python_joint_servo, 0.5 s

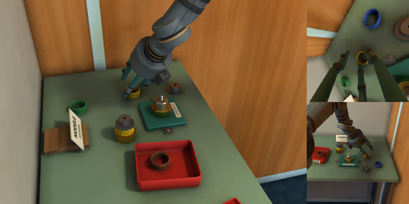R joints 62 -44 73 76 -88 29 -39, 625 -426 29, 26 -52 -81, -96 -4 -29, 54. Torso joints 882. Camera 761 395 580, -20 -78 -59, -97 25 0
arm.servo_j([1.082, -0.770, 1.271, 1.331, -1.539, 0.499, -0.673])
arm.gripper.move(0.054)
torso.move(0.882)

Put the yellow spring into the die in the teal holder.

arm.servo_j([1.066, -0.752, 1.213, 1.375, -1.507, 0.506, -0.706])
arm.gripper.move(0.043)
